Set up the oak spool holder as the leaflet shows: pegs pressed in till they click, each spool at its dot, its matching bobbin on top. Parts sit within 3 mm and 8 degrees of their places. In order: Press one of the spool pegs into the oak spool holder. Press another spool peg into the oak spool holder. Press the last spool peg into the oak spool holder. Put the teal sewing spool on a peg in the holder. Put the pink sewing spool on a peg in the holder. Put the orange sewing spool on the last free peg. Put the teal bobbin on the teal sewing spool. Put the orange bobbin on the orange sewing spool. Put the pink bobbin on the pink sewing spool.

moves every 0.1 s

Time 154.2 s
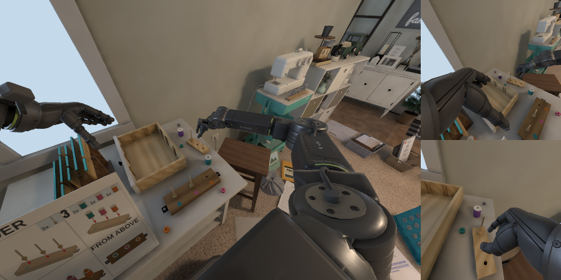C544 R483620390457590489477501597015t513520604i513559606m505536562r492534555l482533550e572571331 L432556318549587510520500402081t513510603i518411604m503410605r489410602l476412586e385561235 E466544

R501495538501509501500
R500496526501507501500
R500497515
R500498508
hold
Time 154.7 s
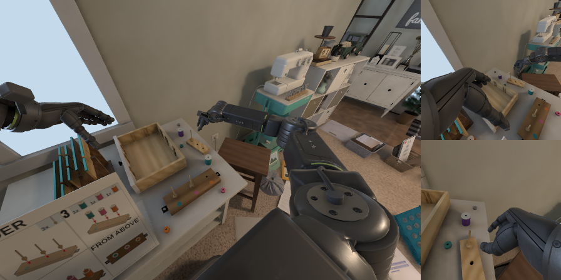C544 R483619400455589493484500599015t513520604i513559606m505536562r492534555l482533550e566572333 L432556318549587510520500402081t513510603i518411604m503410605r489410602l476412586e385561235 E466544

R500499501
hold
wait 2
R496508498
R491517497
R486528496500501499500
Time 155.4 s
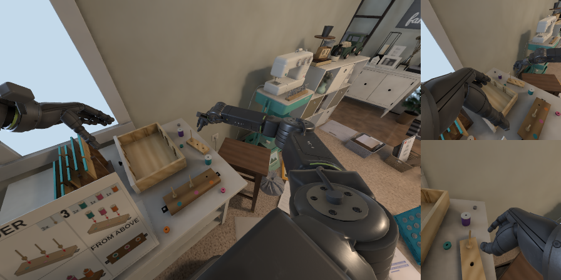C544 R481621401455589493485500599015t513520604i513559606m505536562r492534555l482533550e564573334 L432556318549587510520500402081t513510603i518411604m503410605r489410602l476412586e385561235 E466544

R482535496
R482537496
R483535496
R486529496
R489522497
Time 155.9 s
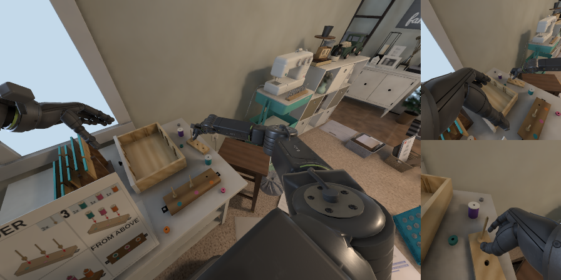C544 R474637399456590493485500599015t513520604i513559606m505536562r492534555l482533550e555580334 L432556318549587510520500402081t513510603i518411604m503410605r489410602l476412586e385561235 E466544

R493513498
R497506498
hold
Rt500503500i500496499
Rt500505500i500493499
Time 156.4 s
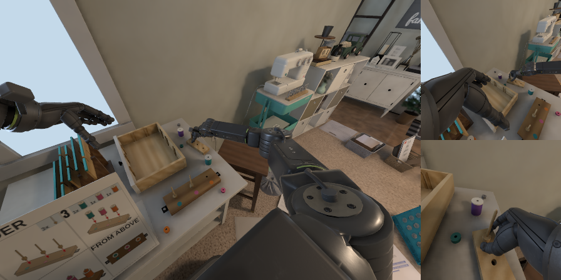C544 R472641399456590493485500599014t513521604i513558606m505536562r492534555l482533550e553582333 L432556318549587510520500402081t513510603i518411604m503410605r489410602l476412586e385561235 E466544

hold
Rt500504500i500496500
Rt500504500i500497500
Rt500503499i500498499
Rt500508498i501493498m500500498r500500498l500500499
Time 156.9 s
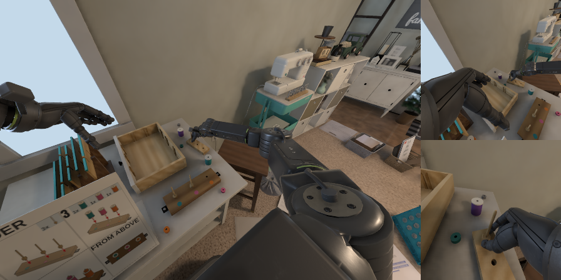C544 R472640399456590493485500599007t513525605i513553605m505536562r492534555l482533550e553582333 L432556318549587510520500402081t513510603i518411604m503410605r489410602l476412586e385561235 E466544

Rt501512496i502488496m500500497l500500498
R500497499r500500497
R500489499t501513496i502487496m500500497l501500498
R500480499r500500498l501500498
R500476498i502487495m500500497r500500498
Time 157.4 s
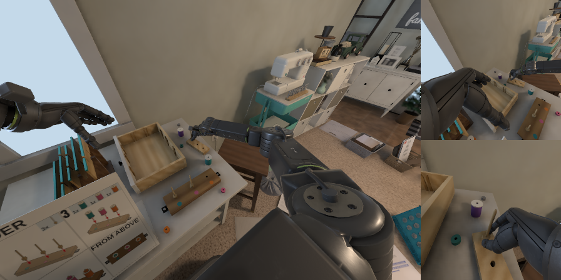C544 R472639399456590494485500599005t513526604i514551605m505536558r492534552l482533547e554581334 L432556318549587510520500402081t513510603i518411604m503410605r489410602l476412586e385561235 E466544

R500477498t501513496i502487495r500500498l500500498
R500484498t501514495m500500497r500500498
Rr500500498l500500498
Rm500500498r500501498
hold
